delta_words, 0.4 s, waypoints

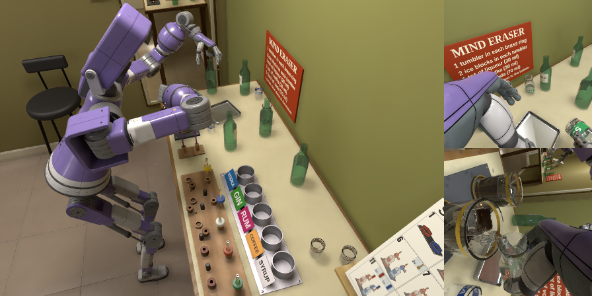R -144 819 1166, 72 68 12, -17 1 99, 45, tips 16 17 124, 20 77 125, 3 76 125, -12 69 121. L -96 685 1317, -2 91 -41, -100 0 6, 74, tips 15 -2 124, 23 -91 126, 7 -91 126, -10 -40 66. Base. Camera 956, -3 69 73, 100 4 0

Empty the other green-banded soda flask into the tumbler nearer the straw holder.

R left 3 up 9 tipaway 2 tipright 8 close 14t502535490i499477495m501488497r500500500 L right 0 ccw 1 open 1t500500500i500500500m500500500r500499499 B500500500
